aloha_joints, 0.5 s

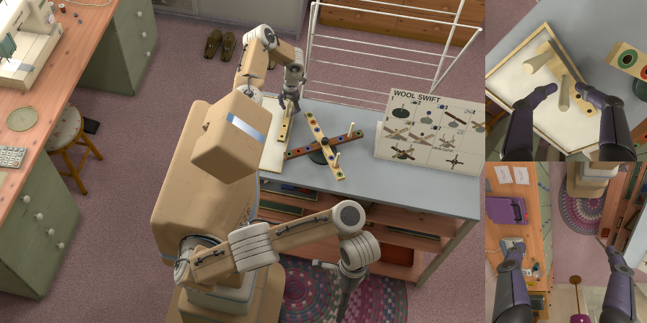R joints 155 5 -145 71 -85 71 36, 390 -242 555, 3 0 -100, 0 100 0, 126, tips 0 -74 146, 0 74 147. L joints 82 98 -130 82 -42 7 -135, 121 656 67, 0 0 -100, 85 -53 0, 27, tips 0 22 146, 0 -22 146. Torso joints 613. Base. Camera 246 -703 1793, -12 52 -84, 97 23 0
[1.434, 1.703, -2.272, 1.435, -0.738, 0.117, -2.353, 0.22, 0.000, 0.022, 0.146, 0.000, -0.022, 0.146, 2.704, 0.081, -2.524, 1.246, -1.481, 1.244, 0.631, 1.00, 0.000, -0.074, 0.146, 0.000, 0.074, 0.147, 0.613, 0.000, 0.000, 0.000]

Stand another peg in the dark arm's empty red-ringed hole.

[1.433, 1.704, -2.273, 1.437, -0.733, 0.116, -2.352, 0.13, 0.000, 0.015, 0.146, 0.000, -0.016, 0.146, 2.703, 0.081, -2.524, 1.246, -1.481, 1.245, 0.630, 1.00, 0.000, -0.074, 0.146, 0.000, 0.074, 0.147, 0.613, 0.000, 0.000, 0.000]
